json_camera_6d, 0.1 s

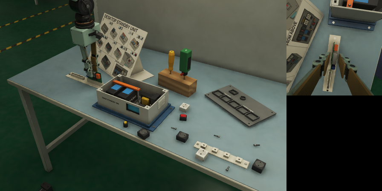R -262 -129 1388, 3 82 58, -55 50 -67, 31. Base. Camera 759, -2 -83 -56
{"arm": {"position": [-0.262, -0.129, 1.388], "rotation": [0.835, 0.296, -0.464, -0.550, 0.497, -0.671], "gripper": 0.031}, "base": [0.000, 0.000, 0.000]}

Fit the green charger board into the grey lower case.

{"arm": {"position": [-0.262, -0.129, 1.388], "rotation": [0.835, 0.296, -0.464, -0.550, 0.498, -0.671], "gripper": 0.010}, "base": [0.000, 0.000, 0.000]}
